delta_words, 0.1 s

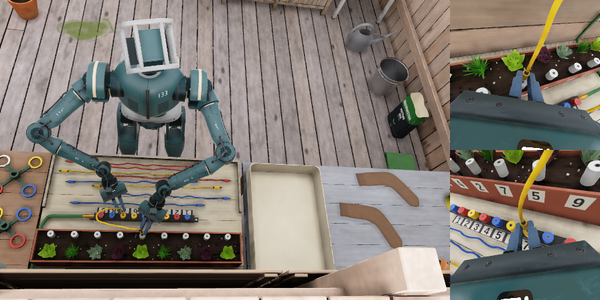R -211 1678 524, 39 63 -67, -86 0 -51, 12. L -99 1593 411, -34 62 -71, -90 0 44, 12. Base. Camera 1775, 14 88 46, 99 -16 0

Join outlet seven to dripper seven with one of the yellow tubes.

R down 8 near 1 tipaway 0 close 12 L left 1 down 8 away 2 tipnear 1 close 12
